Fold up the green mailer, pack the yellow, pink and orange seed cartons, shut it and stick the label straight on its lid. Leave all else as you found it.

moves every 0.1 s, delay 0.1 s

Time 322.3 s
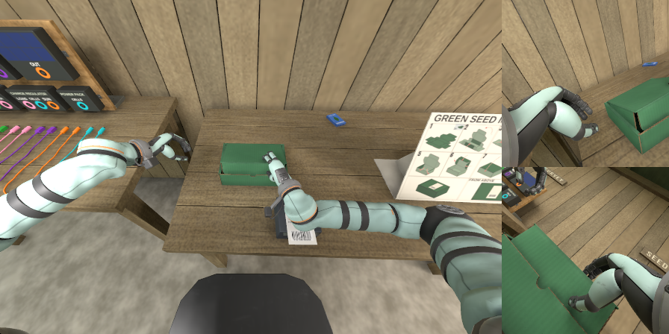C553 R514613333476567571479425563038t513514604i518566605m503564606e603591274 L451596332548586519496524403017t512475604i518446605m503446605e374578251 E500544

R497500495489500496500t500499500i500502500m500501500 L497502487502516507500
R497500495489500496500t500497500i500502500m500502500 L497502486502517507500
R498499495489500497500t500497500i500502500m500502500 L497502486502516507500
R500498497489500497500t500494500i500505500m500507500 L497502487502516508500
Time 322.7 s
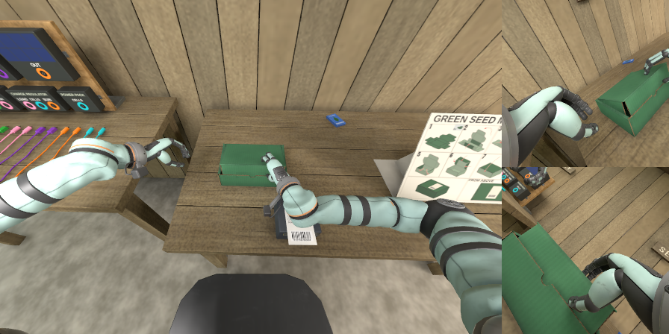C553 R513614331481579558475439575043t513513604i518569605m503567606e602588277 L449599326541590510469525408017t512475604i518446605m503446605e370568248 E500544

R501498498489499496500t500490500i500511500m500512499 L497502487502517508500
R500499497489499496500i500511500m501511499 L497501487502517507500
R500503497487500495500i500508500m501507499e496488511 L497502486501516507500
R500507495485501495500i500501500m500501500 L498502486501516507500
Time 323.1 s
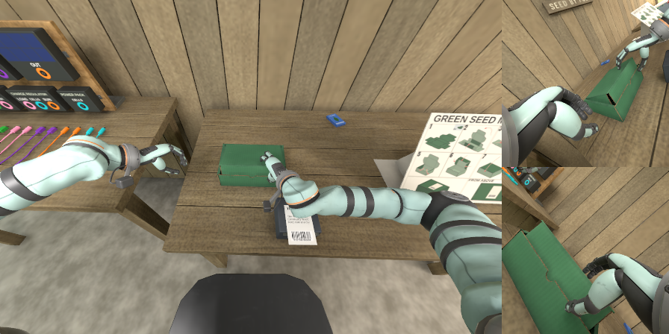C553 R513615329484588546471452583061t513505604i518578605m503577605e601585280 L447600321534594505447523418017t512475604i518446605m503446605e369562247 E500544

R501511495490500497500i500497500m500497500 L498502486502517507500
R501512496i500495500 L497502487502517508500
R501512497i500495500m500495500 L498502487502516508500
R501510498 L498502486502516507500
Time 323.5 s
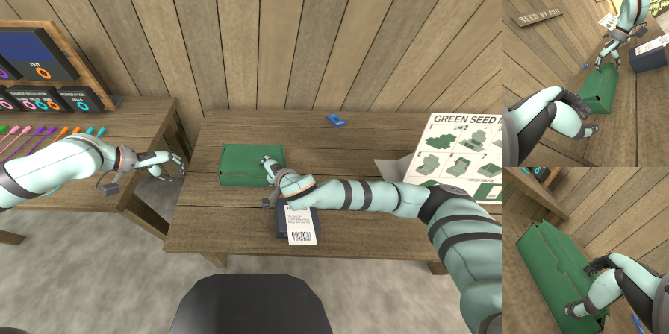C553 R513619327489594533470465589065t513502604i518580605m503580605e600583281 L446602315524597500426518435017t512475604i518446605m503446605e369560247 E500544

R501507498m500495500 L498502485502517507500
R501504498m500495500 L498502486502517508500
R501502499m500494500 L498502486502516508500
Rm500494501 L498503486501516507500
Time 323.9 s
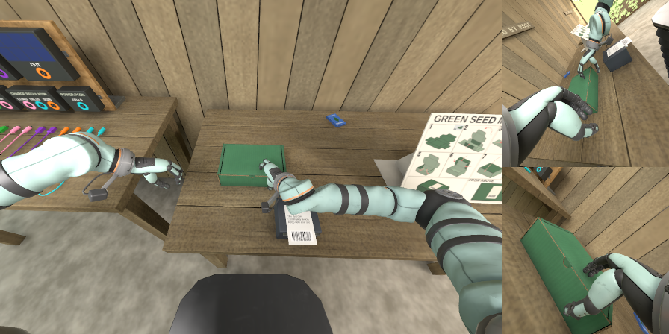C553 R513623327489594533470465589063t513502604i518577605m503578605e600585280 L444604308511599499409509460017t512475604i518446605m503446605e369559247 E500544

Ri500501500 L497503486501516507500
Ri500501500 L497502487502515507500
Ri500500501m500495500 L499500492501509504500
hold
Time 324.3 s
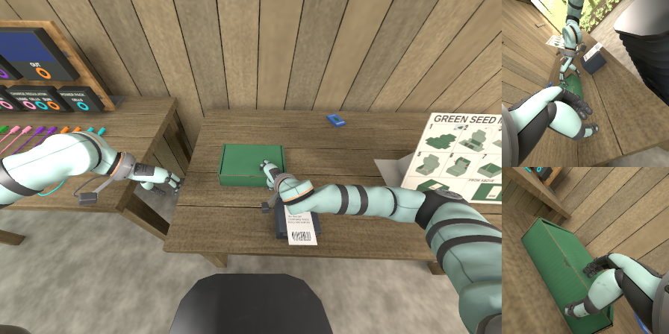C553 R513623327489594533469465589062t513502604i518577605m503577606e600585280 L442605303501600500402501480017t512475604i518446605m503446605e369559248 E500544

Ri500499500
hold
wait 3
L502499498
hold
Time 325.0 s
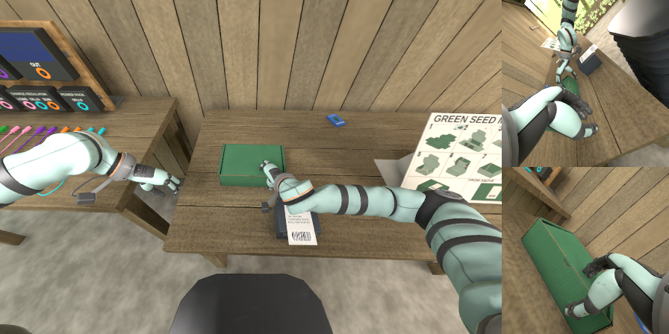C553 R513623327489594533469465589062t513502604i518576605m503576605e600585280 L442605303500600500402500482017t512475604i518446605m503446605e369559248 E500544

L501498499
hold
Rm500497499
R500493499t500506500i500494500m500494500
R499481497499501500500t500512500i500488500m500489500e498492507
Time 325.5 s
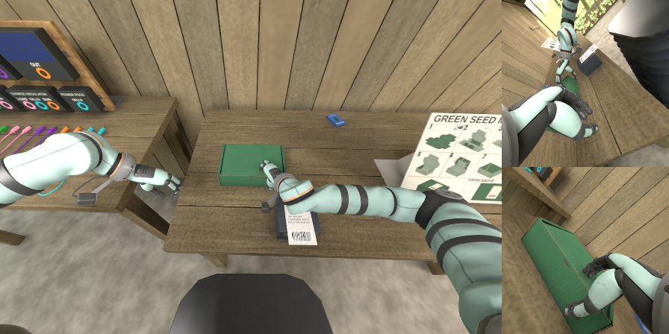C553 R513623327489594533469465589062t513502604i518576605m503576605e600585280 L442605302501600500402500482017t512475604i518446605m503446605e369559248 E500544

R498473497t500512500i500488500m500488500e497488510
R498471498500501500500t500511500i500489500m500490500e497489509
R499472498t500509499i500494499m500497499e497489507
R499474498t499499500i500499500m500499500e498489507
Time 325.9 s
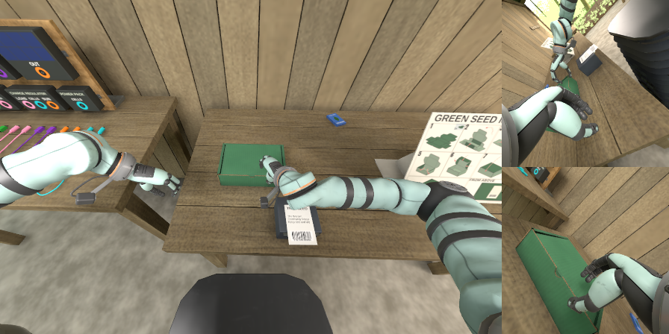C553 R512613326489594532471466589038t513514604i518564605m503563605e599581283 L442605302501600500402500482017t512475604i518446605m503446605e369558248 E500544

R500475498t499502500i500499500m500499500e498488507
R501475499t501512497i500491498m500494499e499488506
R501475500t500501500i500499500m500499500e498487506
R500476499t501509498i500495499m500497499e498487506
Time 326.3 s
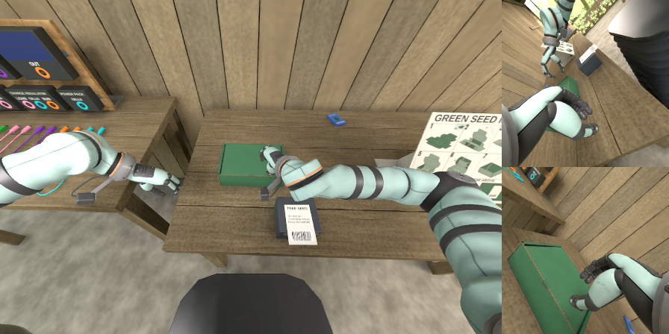C553 R512602326489594532471466589030t513518604i518560605m503561605e599576286 L442605302501600500402500482017t512475604i518446605m503446605e369558248 E500544

R500480499t499495502i500504502m500502501
R501490499t500496501i500503501
hold
hold
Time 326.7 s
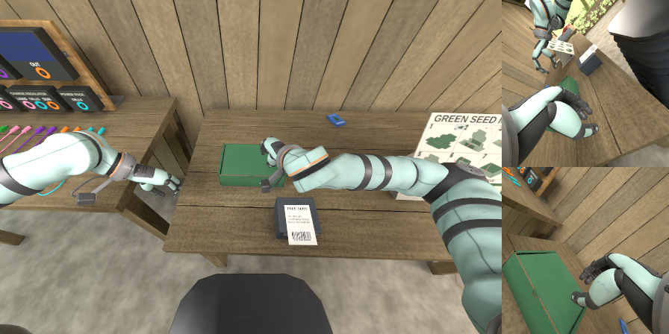C553 R512595326489594532471466589028t513519604i518560606m503561605e598572288 L442605302501600500402500482017t512475604i518446605m503446605e369559248 E500544

Rt500499500
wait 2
R503501498499500498500
R509505498497498495500e505503496
R518511497493495492500e511507490
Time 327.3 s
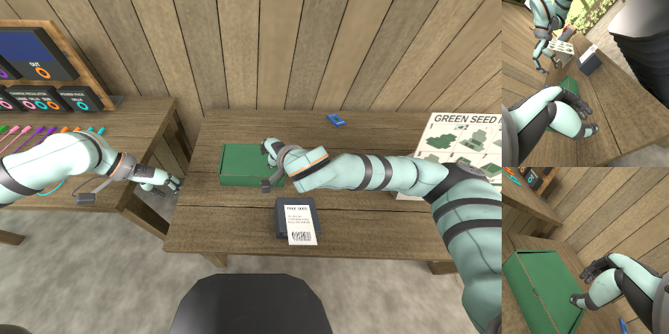C553 R512596326490594532470467590030t513518604i518561606m503561605e598572288 L442605302501600500402500482017t512475604i518446605m503446605e369559248 E500544

R526516494489491488500e516509485
R533519491486487486500e520510480
R537519487484483487500e523510476
R540518482484479488500e525509472
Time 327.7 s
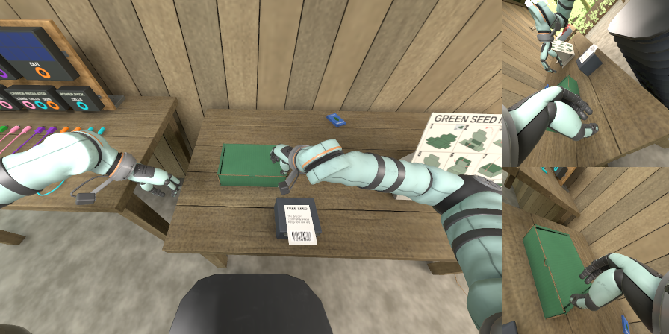C553 R526604322506599513451491587030t513518604i518561606m503561605e608577278 L442605302501600500402500482017t512475604i518446605m503446605e369559248 E500544

R541514479485476491500e525507469
R539509477486473496500e525504467
R536503477489471500500e523501467
R533498479493472504500e521498468
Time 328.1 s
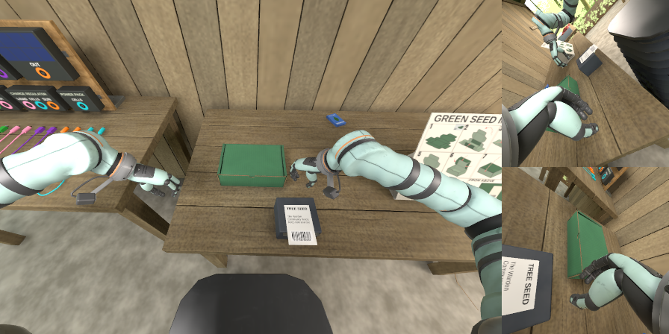C553 R541610314514599497425513565030t513518604i518561605m503561605e617578267 L442605302501600500402500482017t512475604i518446605m503446605e369559248 E500544

R528494481497475506500e518496471
R523491484500478507500
R517489487502482508500
R512490491503486507500
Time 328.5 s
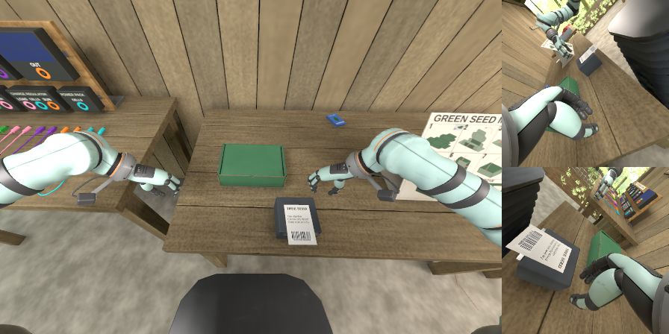C553 R554607305506600497404506528030t513518604i518561606m503561605e626577251 L442605302501600500402500482017t512475604i518446605m503446605e368559248 E500544

R508493494502491504500e505495492
R504496497501496502500
hold
hold
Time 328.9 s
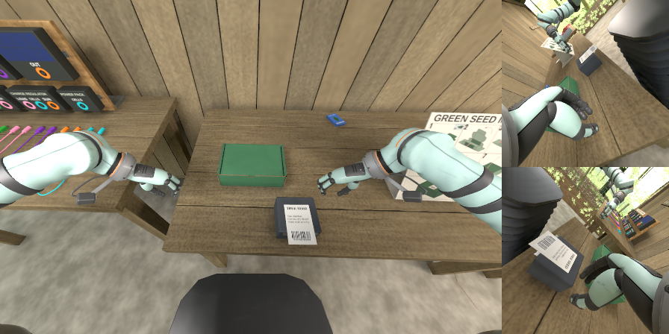C553 R557605303500600500401500517030t513518604i518561606m503561605e628575248 L442605302500600500402500482017t512475604i518446605m503446605e368559248 E500544

L516495504503489494500t500503500i500497500m500497500
L532492509505477488500t500507500i500493500m500493500
L537491511506473486500m500494500
L538491511507473485500e507529506
